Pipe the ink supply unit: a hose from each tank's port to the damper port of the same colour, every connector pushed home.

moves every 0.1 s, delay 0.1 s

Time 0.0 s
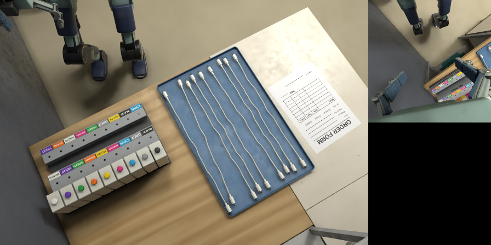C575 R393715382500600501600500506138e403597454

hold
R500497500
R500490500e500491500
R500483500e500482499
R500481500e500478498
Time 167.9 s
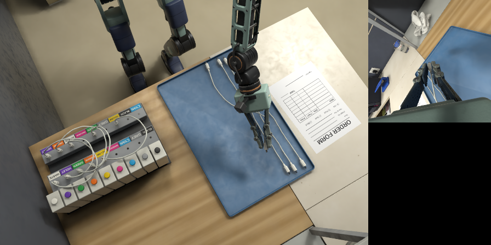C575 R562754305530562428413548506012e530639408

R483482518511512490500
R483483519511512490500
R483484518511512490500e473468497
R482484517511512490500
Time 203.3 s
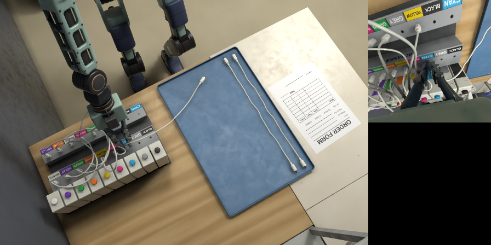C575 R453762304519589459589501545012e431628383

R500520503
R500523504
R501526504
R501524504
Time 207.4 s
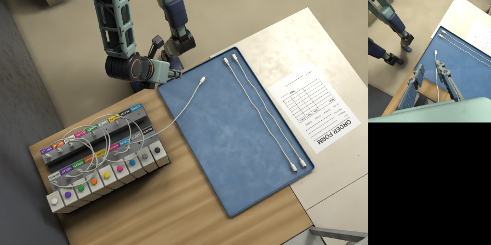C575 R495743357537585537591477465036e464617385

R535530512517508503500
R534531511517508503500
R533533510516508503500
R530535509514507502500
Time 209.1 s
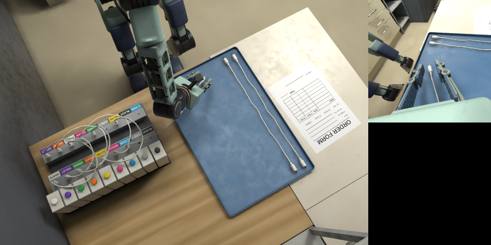C575 R517776365540569560583500444036e476652367

R497512502499500501500
R498511500
R500509500
R500509500
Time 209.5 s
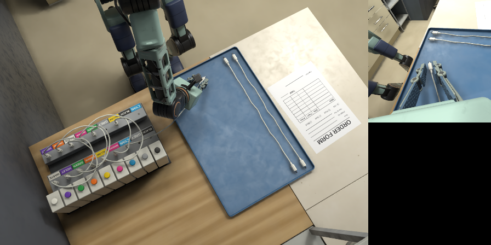C575 R516780365540570559583500444021e476654366

R500508500
R500507500
hold
hold
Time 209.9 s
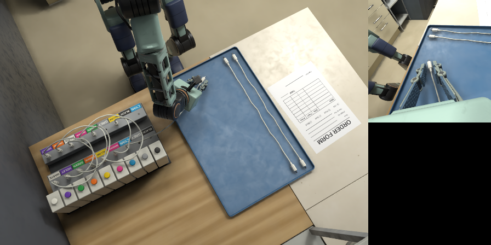C575 R516783365540570559583500444021e476657365

R500502500500500500479
hold
hold
hold
hold
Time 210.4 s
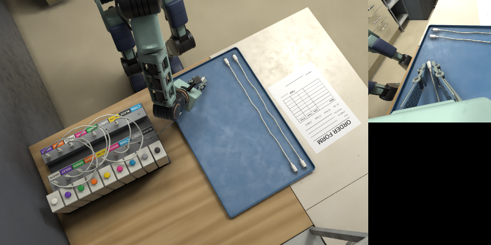C575 R516783365540570560583500444013e476657365

hold
hold
hold
R500491500
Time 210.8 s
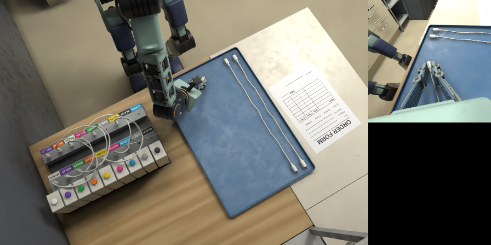C575 R516783365540570560583500444012e476657365

R499481500498500500500
R491474501494496501500
R483473501490492503500
R478476501488489504500
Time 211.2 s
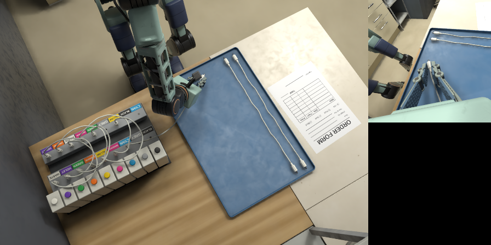C575 R514775366537574556585497447012e476643370

R476481501487488504500
R476483501486488505500
R476483501485488505500
R475483501485488505500
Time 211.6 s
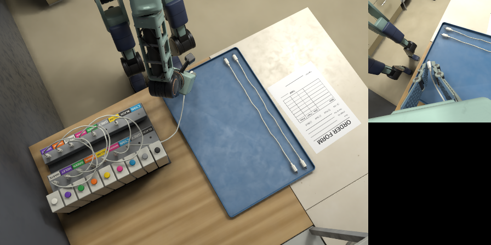C575 R505767366525585546592494461012e477631376

R475483501486488504500
R476484500486488504500
R475486500486488504500
R474487500486488504500
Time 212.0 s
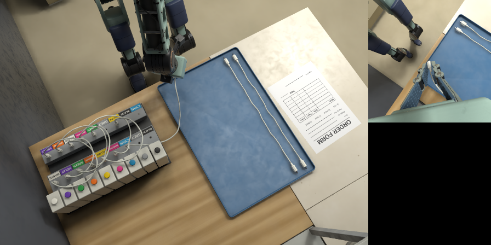C575 R492759366511596526598493483012e476613391

R474489498486488504500
R474492497487487503500
R473495496488486503500
R471499495488485502500
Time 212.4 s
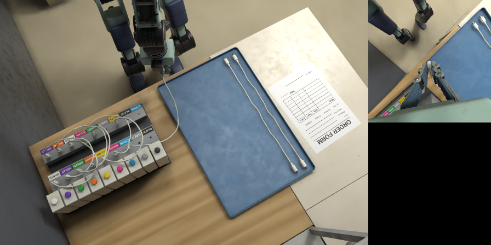C575 R481755366503600507600496503012e473605400

R470503493489485501500
R470511490491484500500
R470517488492483499500
R472519485491484498500
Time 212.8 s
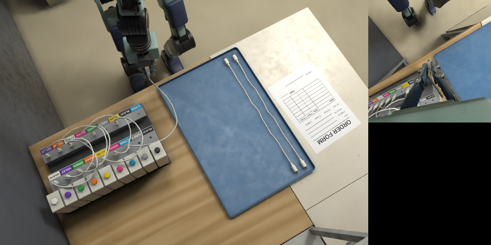C575 R468758362503600492596499527012e461606397

R476517482489486497500
R484513479486490495500
R493508477484495493500
R499503477483498492500
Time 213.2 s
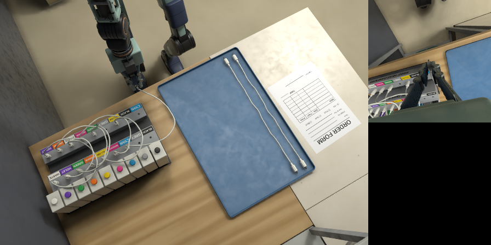C575 R459765354511596476590501545012e440613393

R502502477483500491500
R503501478483500491500
R503501478483500491500
R503501479483500491500
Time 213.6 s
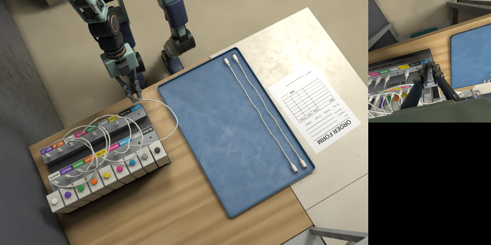C575 R460765345521587455589501545012e425620392

R503501481485500492500
R502501487490500494500
R501500492494500497500
R500500497497500499500
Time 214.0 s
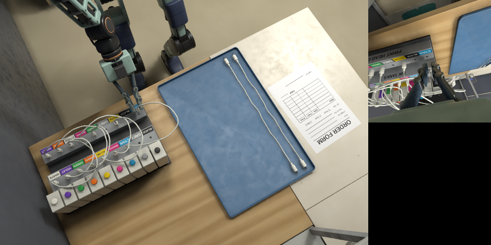C575 R461766337531572438589501545012e409634392

hold
hold
hold
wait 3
R499505501
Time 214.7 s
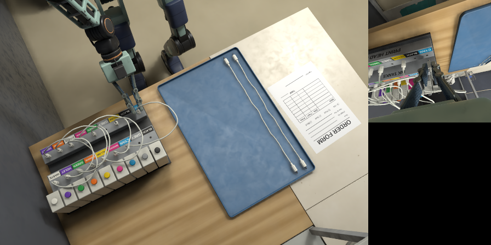C575 R461766336531571436589501545012e409634392

R498509502501500500500
R498510501
R499509501
R500508501
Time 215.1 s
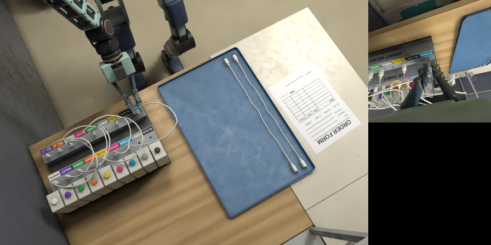C575 R460769337531571437589501545012e408637391

R500509501501501500500
R500514502
R499519502
R499520502
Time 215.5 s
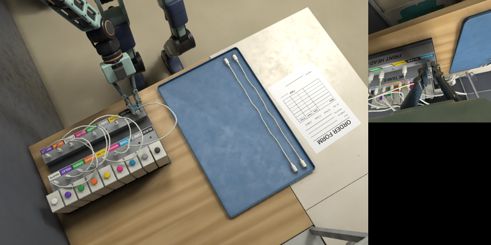C575 R460771337531570435590501544012e407640390

R499522503504500501500
R499519503
R499518502
R499512501
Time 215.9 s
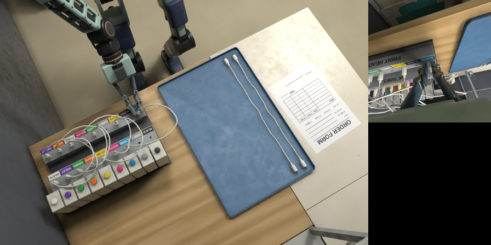C575 R460772337532568434589502545013e405644390

R500506501
R500501500
R500498499
R500497499
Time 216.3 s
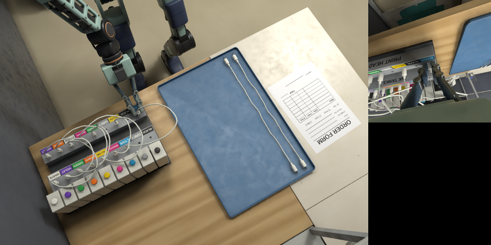C575 R460772337531571437589501545012e408640390

hold
hold
R500497500499500500510
R500497500499500500509
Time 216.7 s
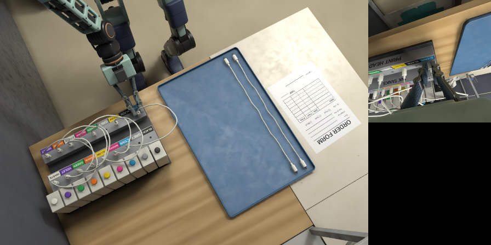C575 R460772337531572438589500545013e408640389

R499499501
hold
hold
hold
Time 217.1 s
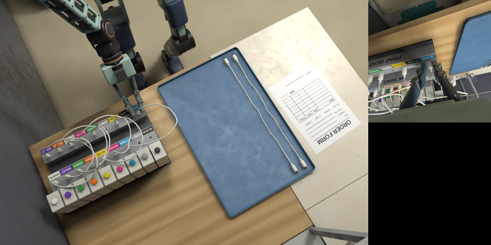C575 R460771337531571437589501545022e408639390

hold
R499497503503500502500
R497492506507500503500
R496486509511500506500
R495482512515500507500
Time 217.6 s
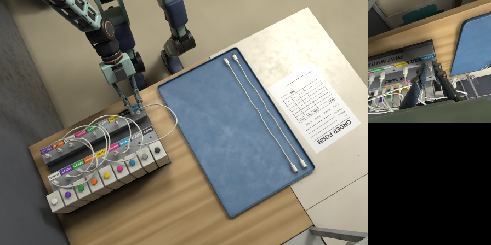C575 R459769339528577442589500545022e414630391

R495479514517498508500
R496477516517496508500
R499476518516493506500
R502475519514490504500
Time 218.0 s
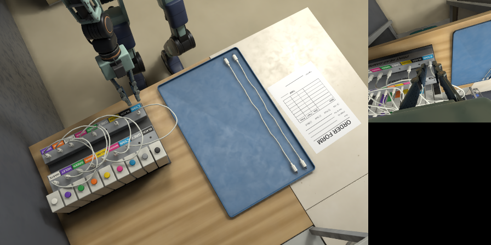C575 R457761344521590461588500547022e426616397

R504476519513487503500
R507477519511485501500
R513479516507483500500
R520481513504482499500
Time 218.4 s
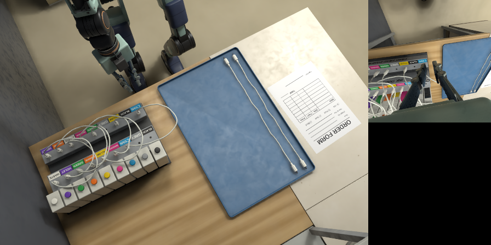C575 R459750353522596483578493562022e426608407

R527484509500482498500
R530488506497482497500
R533490504494482497500
R536492502493483497500
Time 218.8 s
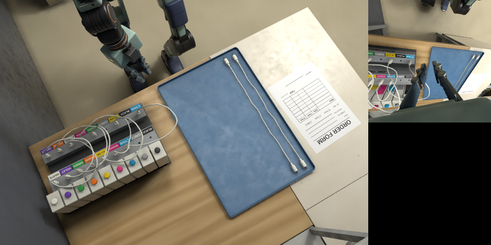C575 R472742357528595490556492583022e425606411

R537494500491484497500
R537495498490484496500
R536496498490485496500
R537496498489486495500
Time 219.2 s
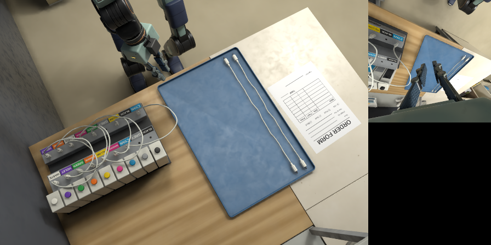C575 R488740357535592485533502594022e427606408

R538497497489486495500
R537497497489485496500
R537497497489485496500
R537497497489486496500
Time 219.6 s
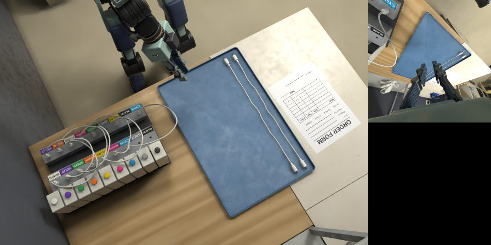C575 R502738356544588480515515598022e430608404

R537496497489486496500
R537496496489486495500
R537497497489485495500
R536497497488485496500
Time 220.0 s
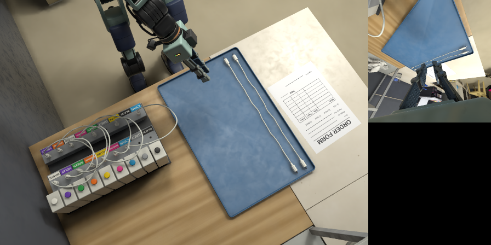C575 R518737354554581476495531595022e435610398

R537497496488486497500
R536497495488486497500
R535499494488486498500
R533500492488487500500
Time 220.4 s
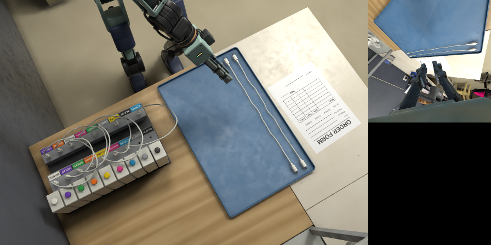C575 R534736352563574475477548585022e443613391

R532501490487487501500
R531502488486487502500
R528504486487489503500
R527504485486489505515
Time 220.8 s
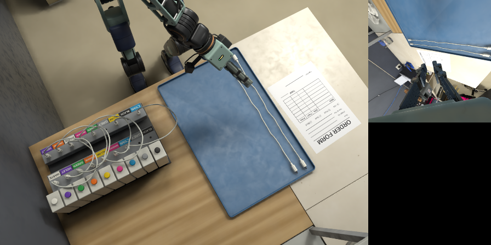C575 R550737347567570475458564565022e458617385

R525506484485489506500
R524506482485490506500
R522507481486492507500
R520508480485492508500
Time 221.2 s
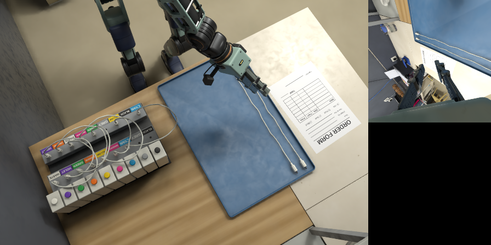C575 R561740339566570471444571542037e475618385

R518509480485493509500
R516510479485494509500
R516510478485494509500
R514511477485495509500
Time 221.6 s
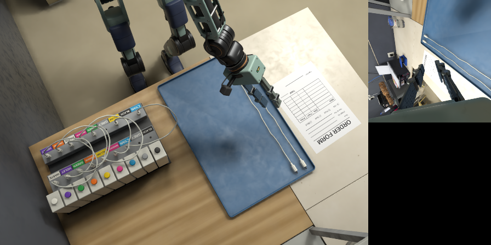C575 R569744330560570462431569519037e493621389

R513511477485496510500
R513511478485496510500
R513511478485495510500e540519515
R513511477485495510500e538522515
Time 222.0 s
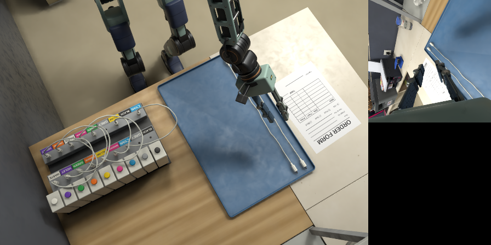C575 R575749320553569452420560498037e511628395

R513511476484496510500e539526517
R513512477484496510500e539530519
R512512478485496510500e537532520
R512512477485495509500
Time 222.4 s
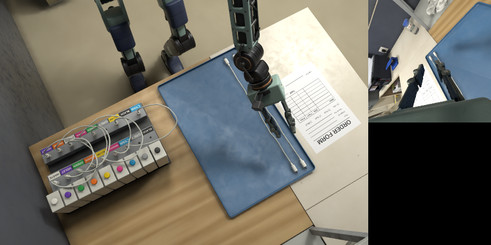C575 R580753311548565442414547481037e522637399

R512512477485495509500
R511512477485496510500
R513512477484496510500
R512513477484496509500
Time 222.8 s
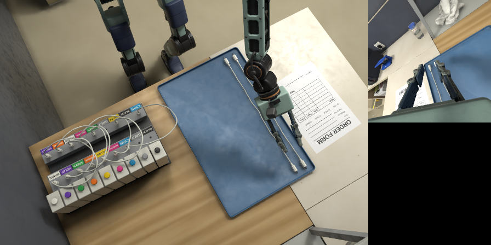C575 R587758299544557431410525464037e538658408

R511517477485495509500
R510521479486496509500
R507528485490498506500
R504533493494499503500
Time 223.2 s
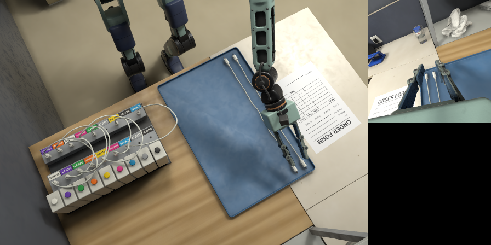C575 R593765290542548423412503454037e542682412

R498529496497500501500
R497521499
R498510499
R498504500500500500500
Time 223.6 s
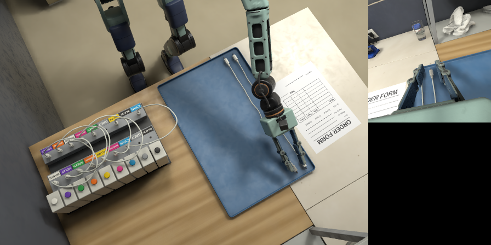C575 R593776289542545421412500453037e541693413

R498501499
hold
hold
hold
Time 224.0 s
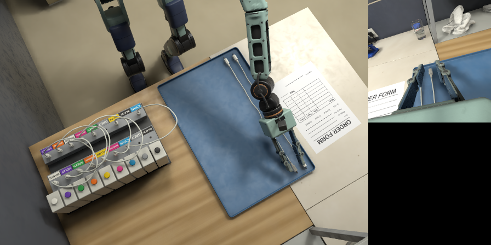C575 R593776289542545421412500453037e541694412

hold
R502506500500500500485
R504512499501501501500
R503514499
R501512500500500500500
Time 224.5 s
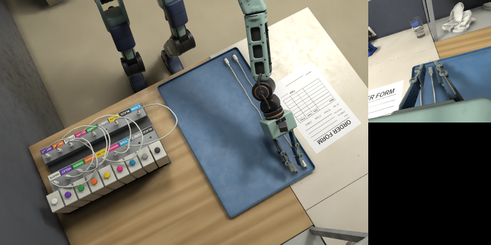C575 R594779288541546421412500453022e540696412

R499511500
R500509500
R500505500
hold
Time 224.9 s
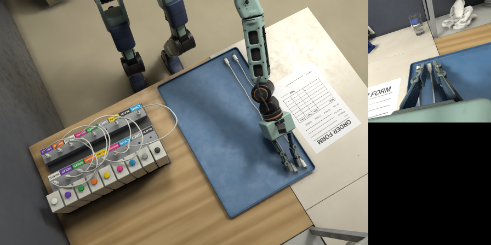C575 R594784288541546421412500453022e539702412

hold
R500500500500500500479
hold
hold
hold
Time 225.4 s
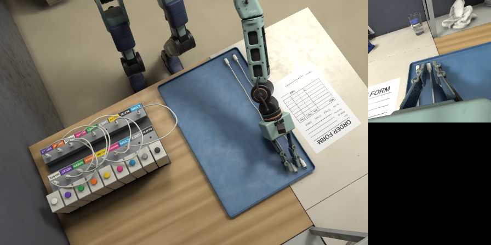C575 R594784288541546421412500453014e538702412

hold
hold
hold
hold
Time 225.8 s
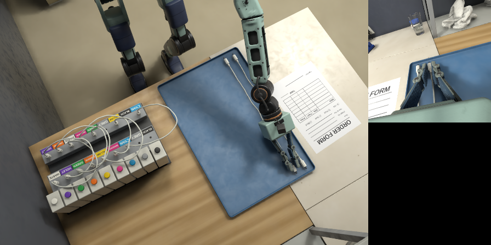C575 R594784288541546421412500453013e539702411

R500490500
R499479501501501499500
R494473507504504496500e511460503
R489472513507507492500e511451506
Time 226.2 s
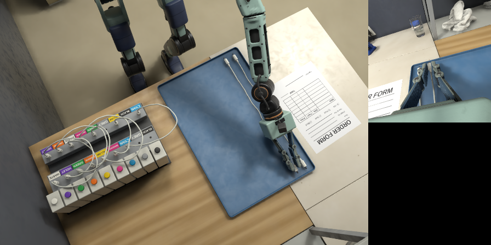C575 R593778289541546421411502455012e541692413

R486475518509509490500e509452507
R484479519510511489500
R482482520510512488500
R483482520510512488500
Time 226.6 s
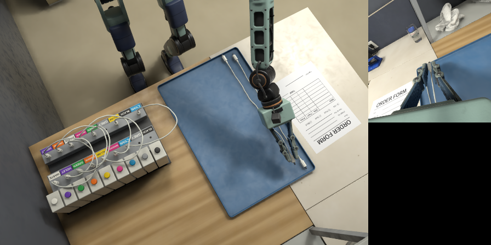C575 R587767297538550422407521469012e544673417

R482482519510511488500
R482481519511511488500
R483482519511511489500e489457499
R483482519510512489500e487458500
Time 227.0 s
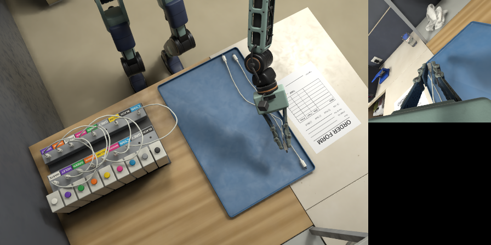C575 R580760304535554423409539486012e543659418

R482482520510512488500e486461500
R482481520510511488500
R482481519511511488500
R482482518511512488500
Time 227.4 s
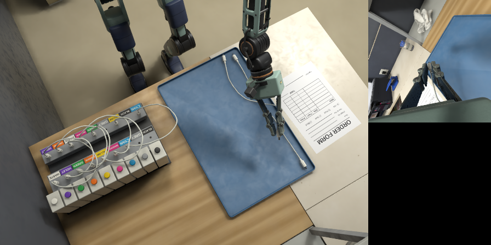C575 R572751315532559426419557511012e535637418

R482483518510512488500
R481483518510512488500
R481484517510512488500
R481486515510512489500
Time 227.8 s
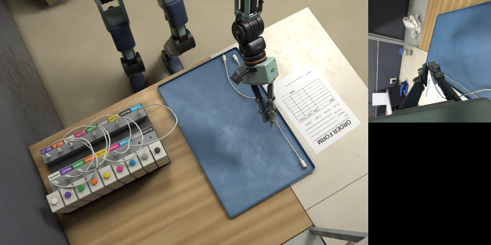C575 R565744322531564429432567530012e528627418

R480488513510512489500
R480489512510513489500
R479491511509513490500
R478492510509513490500
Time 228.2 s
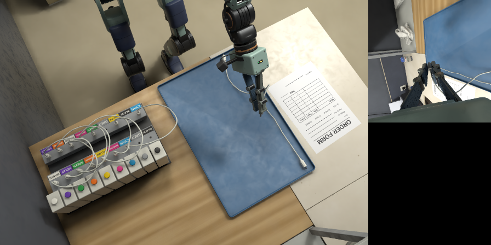C575 R557739328529568433452571551012e518616418

R478494509509513490500
R477495507510514490500
R478497506509514491500
R478498505509514491500
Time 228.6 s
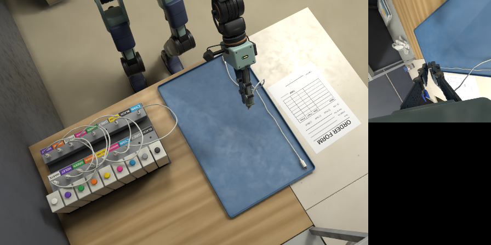C575 R546735333527573437479568570012e506608416

R476500503509514492500
R475501502509514492500
R476503501509514492500
R476504500509514492500
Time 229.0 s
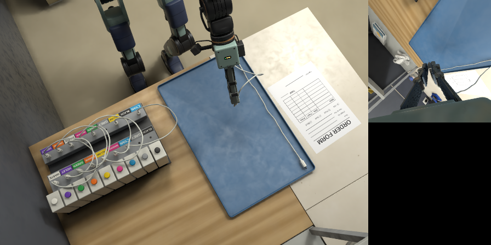C575 R537735335524577441500560580012e499605415

R475505499509515492500
R474506498509515493500
R474508497509515493500
R474508496509515493500
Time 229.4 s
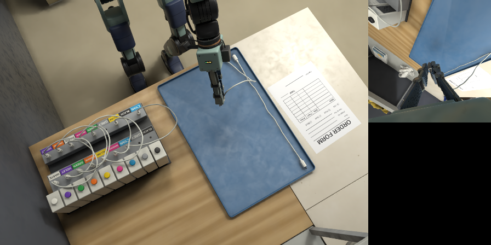C575 R525738334520583448528546584012e489603409

R473508496509515493500
R473509496509515492500
R473510495508515492500
R473510494508515493500
